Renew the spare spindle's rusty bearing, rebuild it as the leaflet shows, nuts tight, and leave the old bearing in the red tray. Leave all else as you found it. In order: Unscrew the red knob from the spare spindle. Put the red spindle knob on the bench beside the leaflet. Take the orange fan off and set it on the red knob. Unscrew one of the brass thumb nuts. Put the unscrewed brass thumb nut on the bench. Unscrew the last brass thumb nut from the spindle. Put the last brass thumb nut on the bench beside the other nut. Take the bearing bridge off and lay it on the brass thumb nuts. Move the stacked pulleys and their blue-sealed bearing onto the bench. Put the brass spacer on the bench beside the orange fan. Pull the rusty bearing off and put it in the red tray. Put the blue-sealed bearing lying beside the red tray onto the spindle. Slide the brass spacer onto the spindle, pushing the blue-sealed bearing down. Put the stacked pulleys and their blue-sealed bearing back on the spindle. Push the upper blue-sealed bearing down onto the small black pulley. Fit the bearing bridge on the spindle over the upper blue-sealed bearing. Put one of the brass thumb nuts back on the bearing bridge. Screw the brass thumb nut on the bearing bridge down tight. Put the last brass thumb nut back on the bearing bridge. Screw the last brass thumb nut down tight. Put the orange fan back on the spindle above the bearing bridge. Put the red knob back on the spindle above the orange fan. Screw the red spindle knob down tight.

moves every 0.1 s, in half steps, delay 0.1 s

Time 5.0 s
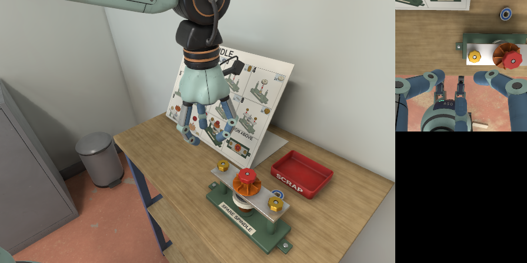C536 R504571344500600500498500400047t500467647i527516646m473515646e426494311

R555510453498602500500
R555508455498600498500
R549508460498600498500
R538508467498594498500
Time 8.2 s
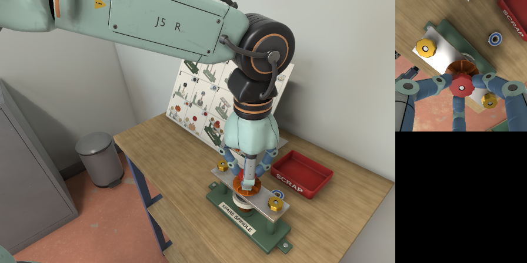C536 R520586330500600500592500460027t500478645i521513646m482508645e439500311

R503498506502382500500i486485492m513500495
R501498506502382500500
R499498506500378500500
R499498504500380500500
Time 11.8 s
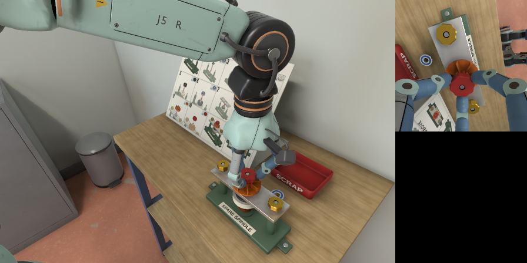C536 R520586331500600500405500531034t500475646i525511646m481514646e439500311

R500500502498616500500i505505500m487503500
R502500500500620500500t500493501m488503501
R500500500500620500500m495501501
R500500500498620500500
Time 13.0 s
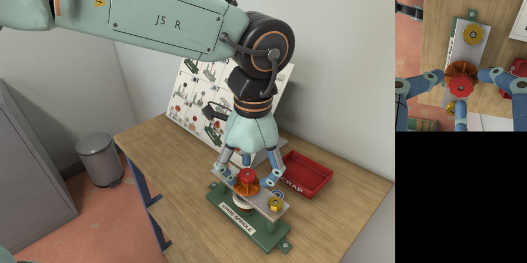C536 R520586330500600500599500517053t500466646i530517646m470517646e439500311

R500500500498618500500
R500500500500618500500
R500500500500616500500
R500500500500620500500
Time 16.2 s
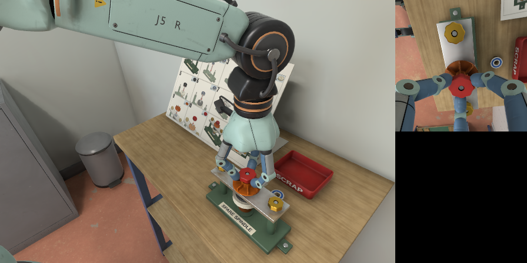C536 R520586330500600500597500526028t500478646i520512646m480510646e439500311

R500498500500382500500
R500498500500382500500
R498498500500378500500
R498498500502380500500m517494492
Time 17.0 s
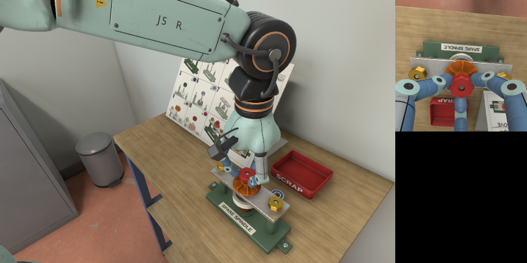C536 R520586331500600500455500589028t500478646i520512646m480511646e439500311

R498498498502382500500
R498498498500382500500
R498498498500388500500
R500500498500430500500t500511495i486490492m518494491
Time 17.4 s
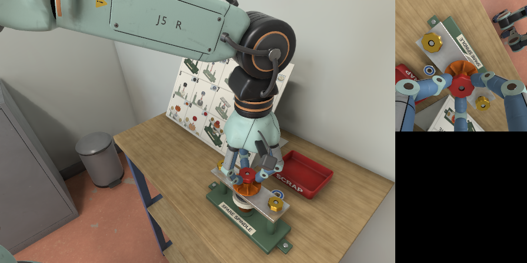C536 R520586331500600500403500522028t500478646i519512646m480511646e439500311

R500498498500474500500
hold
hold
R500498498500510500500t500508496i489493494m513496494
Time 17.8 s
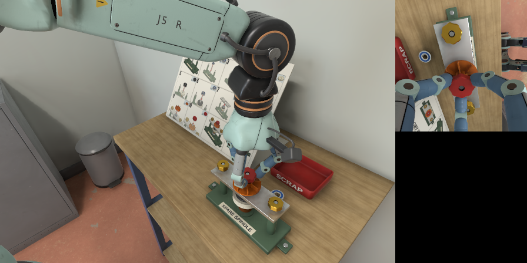C536 R520586331500600500400500501028t500478646i520511646m481511646e439500311

R500498498500524500500t500503499i496498498m505498498
R500498496500560500500t500499500i501501500m499500500
R500498496498598500500t500497500i502502500m497501500
R500500498498618500500t500495500i504503500m496502500
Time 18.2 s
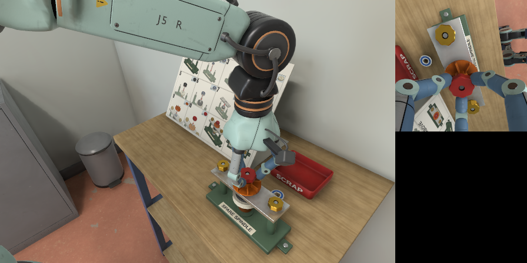C536 R520585331500600500405500532031t500476646i521511646m479512646e439500311

R500500500498620500500
R500500500498620500500i502502500m497501500
R500500500498618500500t500498500i501501500m498501500
R500500500500616500500m498501500
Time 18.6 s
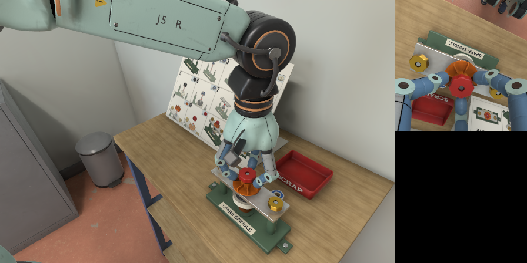C536 R520585330500600500466500594039t500472646i525514646m476514646e439500311

R500500500500618500500i501501501
R500500500498620500500t500499501
R500500500498620500500
R500500500498618500500
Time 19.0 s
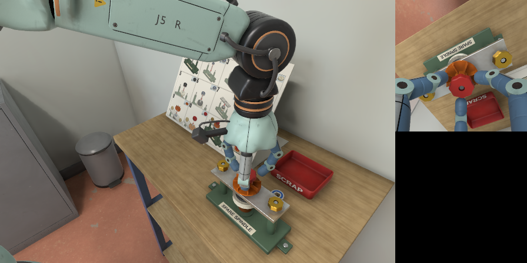C536 R520585330500600500551500586043t500471646i526515647m475514646e439500311

R500500500500618500500
R500500500500620500500
R500500500498620500500
R500500500498618500500
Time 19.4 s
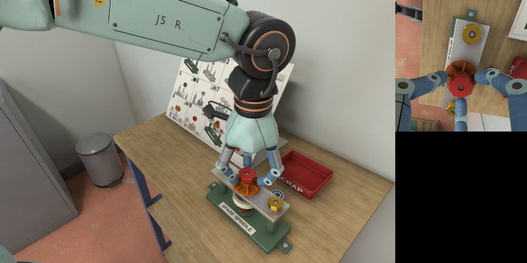C536 R520585330500600500599500515043t500470647i526515647m474515646e439500311

R500500500498618500500
R500500500500618500500
R500500500500618500500
R500500500498618500500
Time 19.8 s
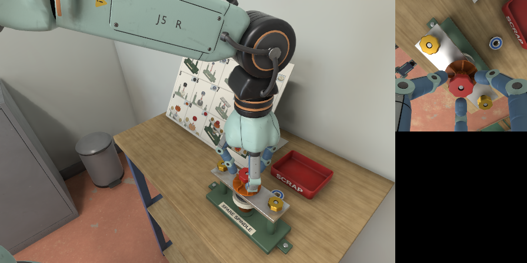C536 R520585330500600500574500432043t500470647i526515647m474515646e439500311

R500500500498616500500
R500500500498618500500
R500500500498620500500
R500500500498618498500
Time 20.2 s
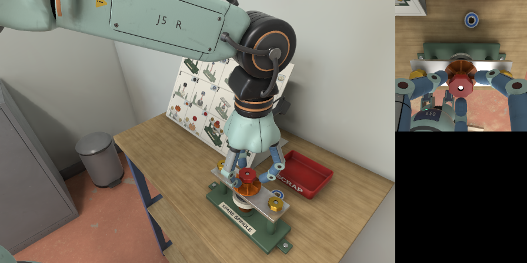C536 R520585330499600500495500400043t500470647i526515647m474515646e439500311

R500500500498618498500
R498500500500620500500
R500500500500612500500
R500500500498570500500
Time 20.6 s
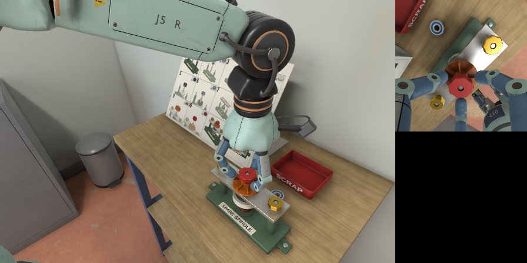C536 R520585330500600500420500440043t500470647i526515647m474515646e439500311

R500500500500524500500
R500500500500504500500
hold
R500500500500498500500t500507500i495497500m504498501
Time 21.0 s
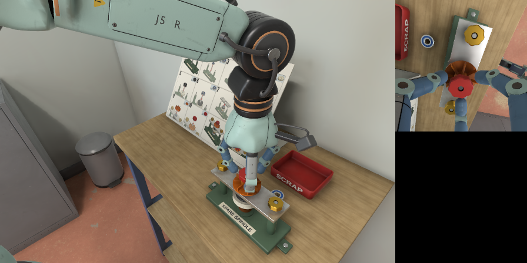C536 R520585330500600500409500458043t500470647i526515647m474515646e439500311

R500500500500492500500t500513500i489494500m510495501
R500500500500478500500t500513500i489494500
R500500500500440500500t500502499i496497499m505497499
R498502500500402500500t500506496i495496496m507496495
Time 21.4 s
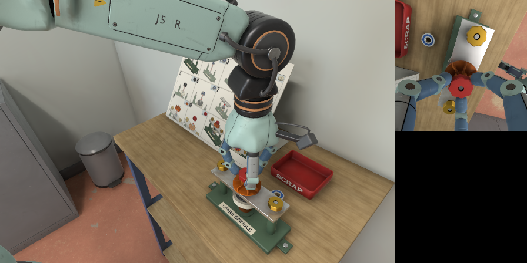C536 R520585330500600500415500447030t500478649i519512648m478512648e439500311

R498502500500382500500t500511493i489492492m514492491
R500500500502380502500t500515493i484490491m518491490
R500498500502382502500m517491492
R500498498502384500500
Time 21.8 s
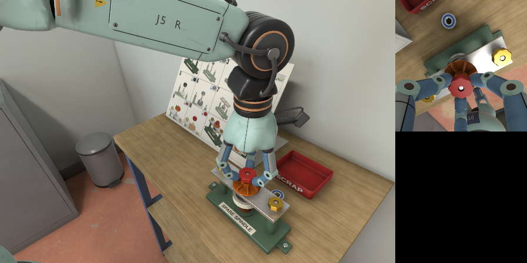C536 R520586331499600500484500401029t500478646i519511646m480511646e439500311

R500498498502380500500i485490492m516492492
R500498500502380500500
R500498500502382500500
R500498500502382500500
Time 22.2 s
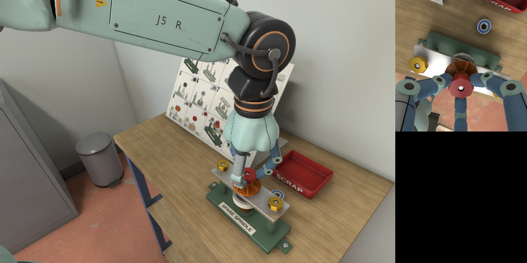C536 R520586331500600500567500426028t500478646i519511646m480511646e439500311

R500498500500382500500
R500498500500380500500
R500498500502382500500
R500498500502382500500
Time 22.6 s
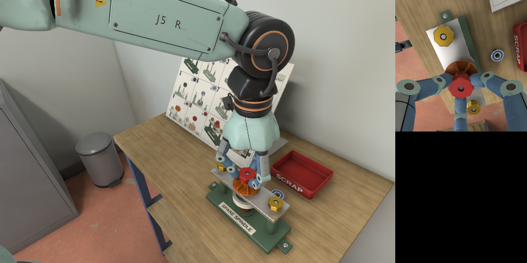C536 R520586331500600500600500504028t500478646i519511646m480511646e439500311

R500498500500380500500
R500498500500382500500
R500498500502380502500
R500498500502382502500
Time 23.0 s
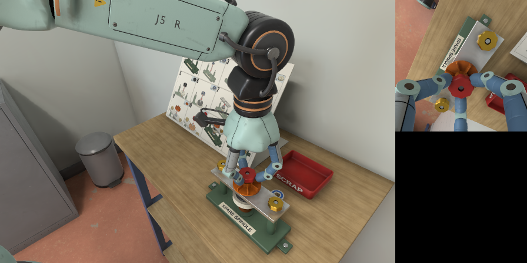C536 R520585331500600500559500580028t500478646i519511646m480511646e439500311

R500498500500384500500
R500498500500380500500
R500498500502382500500
R500498498502382500500
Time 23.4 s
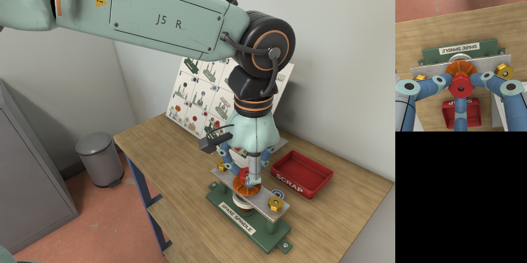C536 R520585331500600500476500597028t500478646i519511646m480511646e439500311

R500498498502380500500
R500498500502380500500
R500498500502380500500
R498498500500390500500
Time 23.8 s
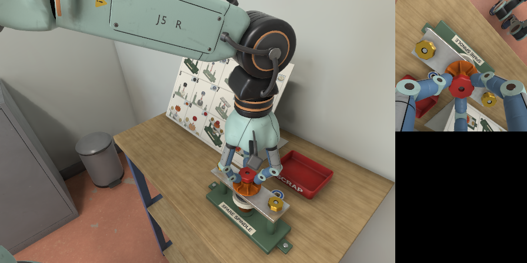C536 R520585331500600500410500543028t500478646i519512646m480511646e439500311

R500498500500428500500i486489492m517492492
hold
Rt500511495i488490494m514494494
Rt500509496i491492495m511495495
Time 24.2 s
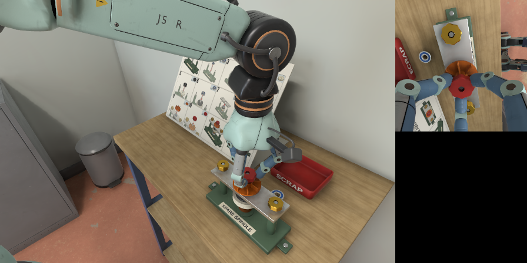C536 R520585331500600500400500502028t500478646i519511646m480511646e439500311

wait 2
R500498498
hold
Rt500510496i489492495m512494495
Rt500512495i488491493m514493493
Rt500513494i486490492m516492492
Rt500514494i485489492
R500498498500504500500t500507497i492494496m509496496
R500498498500510500500t500499500i500500501m500500501
R500498498500538500500t500498500i502501500m498501500
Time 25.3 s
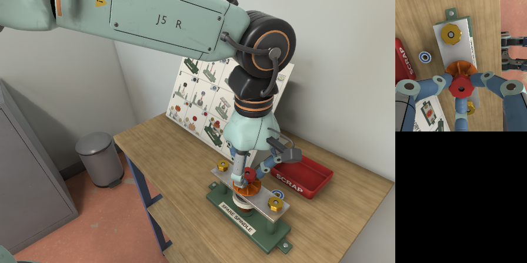C536 R520585331500600500400500504029t500478646i519511646m480512646e439500311

R500498498498578500500t500496500i504502500m496502500
R500500498498604500500t500494500i505503500m495502500
R498500500498612500500t500494500m495502500
R500500500500612500500t500496500i503502500m498501500
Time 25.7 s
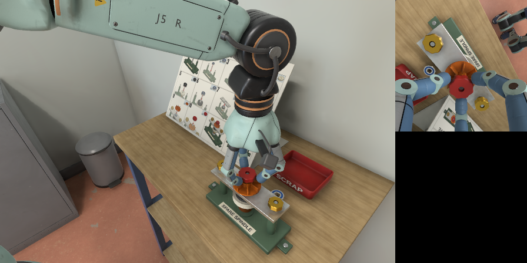C536 R520585330500600500420500560039t500472646i524513646m475514646e439500311

R500500502500614500500t500499500
R500500500498614500500
R500500500498614500500
R500500500498612500500
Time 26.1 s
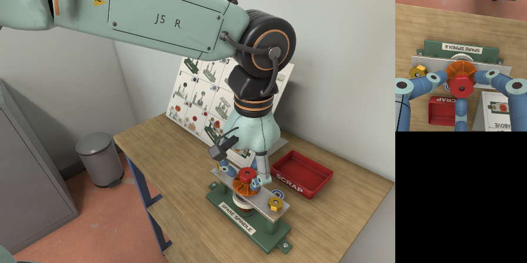C536 R520585330500600500491500600043t500470646i526515646m474515646e439500311

R500500500498614500500
R500500500500614500500
R500500500500614500500
R500500500498616500500
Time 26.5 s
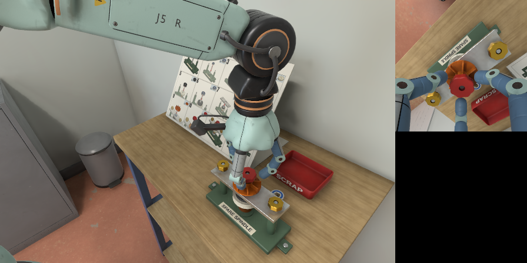C536 R520585330500600500569500572043t500470646i526515646m474515646e439500311

R500500500498616500500
R500500500498612500500
R500500500500614500500
R500500500500616498500
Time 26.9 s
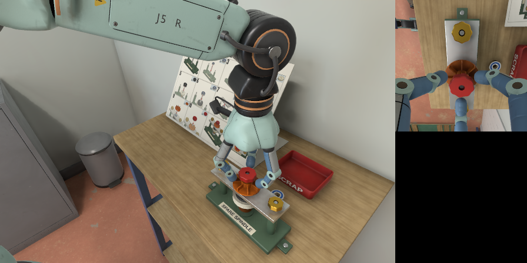C536 R520585330499600500600501496043t500470646i526515646m474515646e439500311

R500500500498614498500
R500500500498612500500
R500500500500614500500
R500500500500616500500
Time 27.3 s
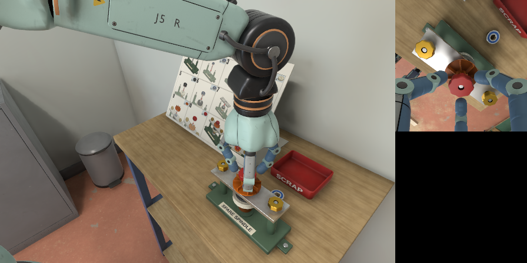C536 R520585330500600500563500422043t500470646i526515646m474515646e438500311

R500500500498614500500
R500500500498614500500
R500500500498612500500
R500500500500588500500
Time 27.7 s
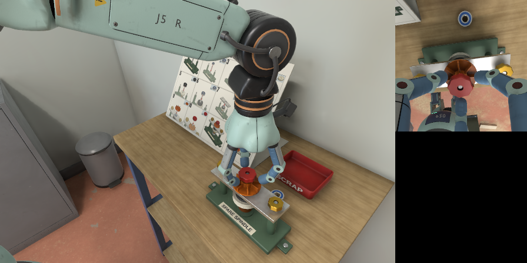C536 R520585330500600500483500402043t500470646i526515646m474515646e439500311

R500500500500544500500
R500500500500512500500
hold
hold
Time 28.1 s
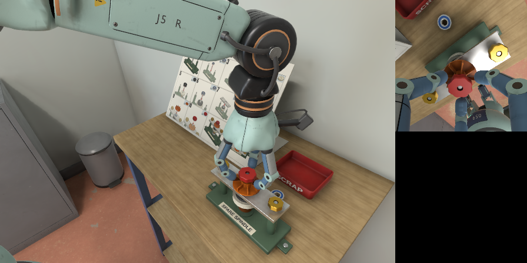C536 R520585330500600500454500411043t500470646i526515646m474515646e439500311

hold
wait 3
R500502502500492500500t500511500i490494500m510494500
R500500502500478500500
R500500500500442500500t500512500i490494500m510494500
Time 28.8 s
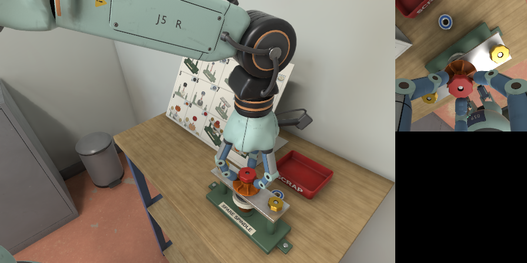C536 R520585331500600500461500408031t500476647i521512647m479512647e439500311

R500500500500406500500t500501498i498499498m502499498
R498500500502388500500t500506496i493495495m508496495
R500500498502388500500t500511493i486491491m515492491
R500498498502386500500t500513494i484490491m516491491
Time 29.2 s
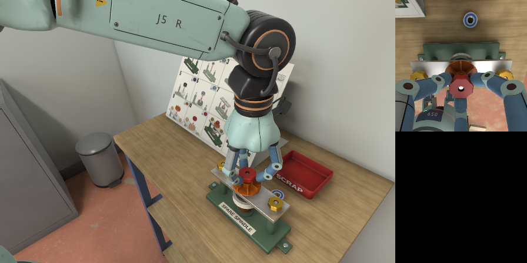C536 R520585331500600500535500406029t500477646i520511646m480511646e439500311

R500498500502386500500i485491492
R500496500502386500500
R500496498500386500500
R500496498500386500500m515492493
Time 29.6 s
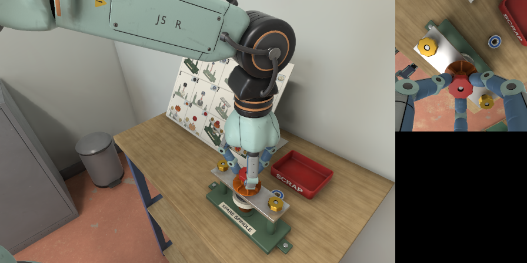C536 R520585331500600500594500465028t500477646i520510646m481511646e439500311

R500496498502388500500
R500496498502388500500
R500496498500386500500
R500496500500384500500
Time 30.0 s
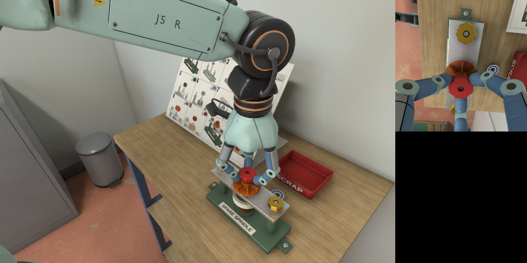C536 R520585331500600500588500547028t500477646i520510646m481511646e438500311

R500494498500386500500
R500494498502386500500
R500496498502386500500
R500494498500384500500
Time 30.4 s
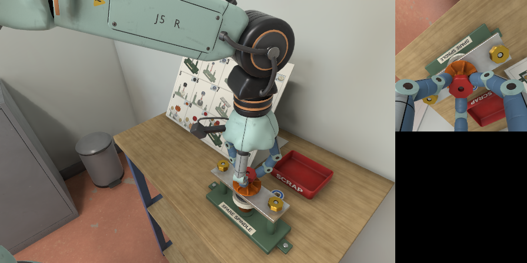C536 R520585331500600500523500597028t500477646i520511646m481511646e438499311

R500494500500386500500
R500498500500386502500
R500502500500386502500m514490493
R500500500502386500500
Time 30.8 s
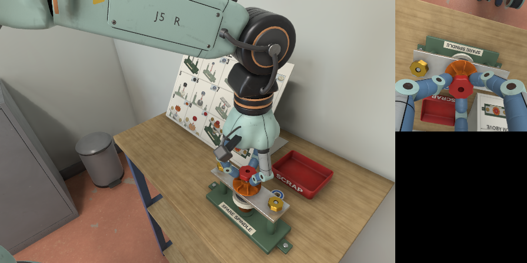C536 R520584330500600500443500582028t500477646i520510646m481511646e439500311

R500500500502384500500
R500500500502386500500
R500500502502394500500
R500498500500434500500
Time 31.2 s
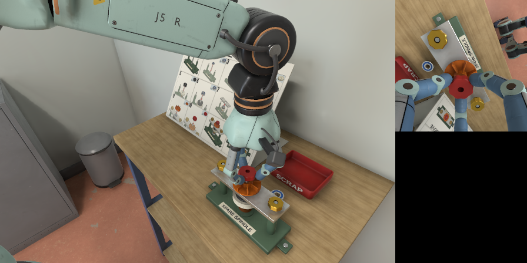C536 R520584331500600500401500513028t500477646i519510645m480511646e438500311

hold
R500500500500496500500t500510496i488494495m512492494
Rt500508497i491495496m509494495
hold
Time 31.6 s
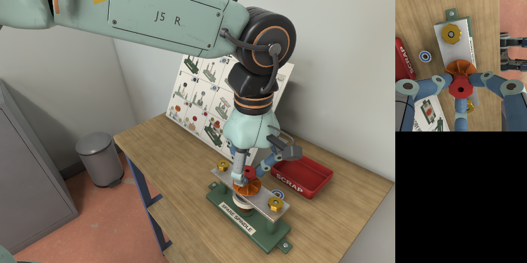C536 R520584330500600500400500501029t500477646i519511646m480511646e438500311

R500498500
R500486500
R498472502500502500500
R494470515500510500500
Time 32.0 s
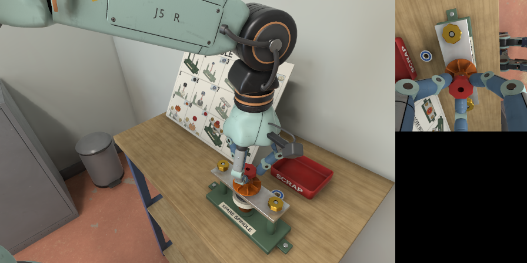C536 R520581331500600500400500502029t500477646i519511646m480511646e438499311

R486478530500518500500
R474498552500524500500
R467516573500526500500
R462526581500524500500
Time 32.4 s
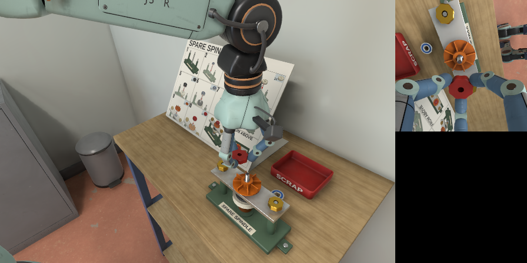C536 R515580341500600500402500518029t500477646i519511646m480511646e435498313

R460532584500524500500
R461540579500524500500
R464550571500524500500
R469562562500526500500m509493496
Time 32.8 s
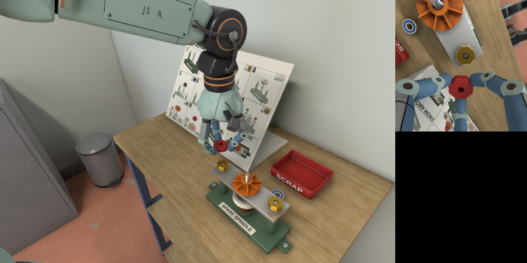C536 R507589358500600499407501536029t500477646i519511646m480511646e434499318

R473572556500526500500
R474580554502524500500
R474582550502524500500t500510496i489493495m511493495
R481572539500520500500t500511495i488492494m513492494
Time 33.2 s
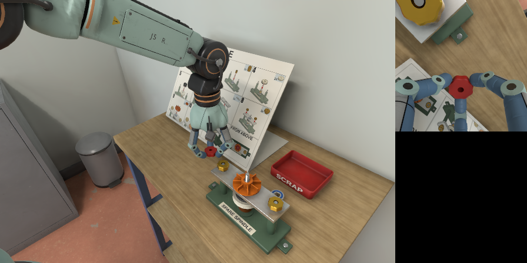C536 R501606370500600500415500552029t500477646i519511646m480511646e438504325

R487562526500514500500t500513495i486491493m515491493
R495542511502508500500t500510495i489493494m512492494
R498522502t500508497i491495496m509494496
R500508498
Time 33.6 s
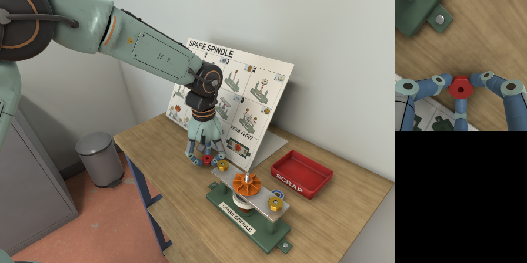C536 R499615373500600500419500558029t500477646i519511646m480511646e441507328

R500502500
hold
hold
Rt500506497i494496497m507495497
Rt500502499i498499499m503498499
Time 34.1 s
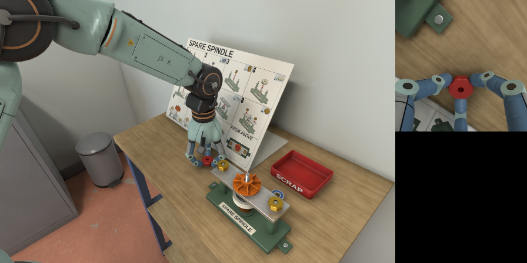C536 R499616373500600500419500558029t500477646i519511646m480511646e441507328

Rt500499500i501501500m499501500
Rt500497500i502502500m497502500
Rt500495500i504502500m496502500
Rt500482500i515509500m485509500
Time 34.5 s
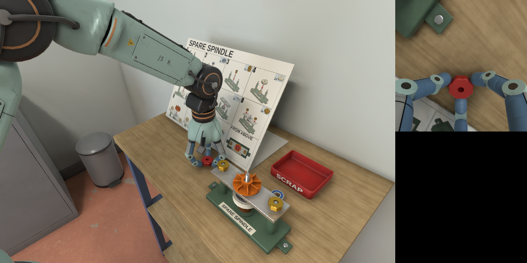C536 R499616373500600500419500558035t500474646i522512646m477512646e441507328

Rt500485501i514508501m487508501
hold
hold
hold
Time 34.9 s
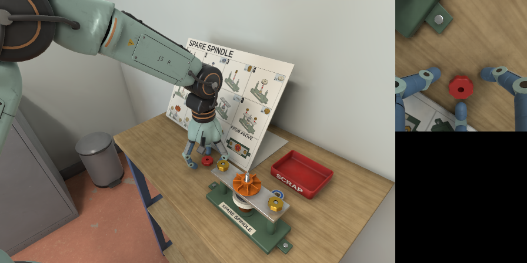C536 R499616373500600500419500558064t500459647i535520647m465520647e441507328

R500496500
R502472498
R503444494500502500500
R509420479500508500500
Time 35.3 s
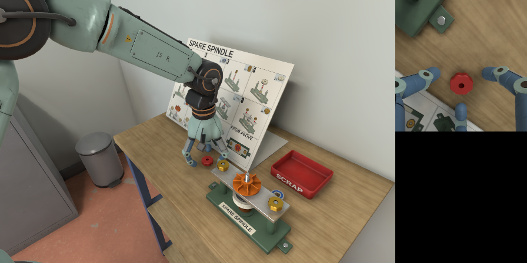C536 R500610373500600500419500559065t500459647i535520647m465520647e439505327

R518408464500512500500
R524406451498512500500
R527416444498512502500
R534434433500512502500
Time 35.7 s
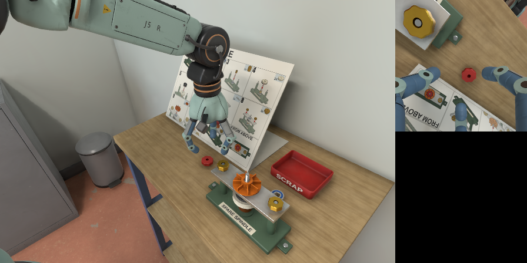C536 R504590363500600500425500566065t500459647i535520647m465520647e434500320

R541454420500512500500
R545464408498512500500
R547468404498512500500
R545478408500514500500
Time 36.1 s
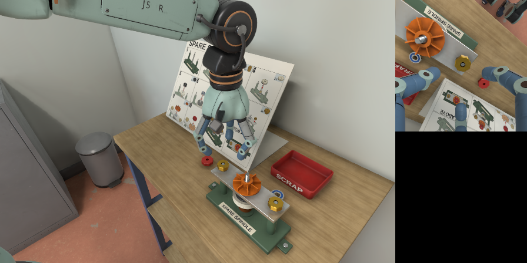C536 R513581344500600500431500572065t500459647i535520647m465520647e435498314

R540488418500512500500
R527512442498508500500
R514536468498506498500
R504554487
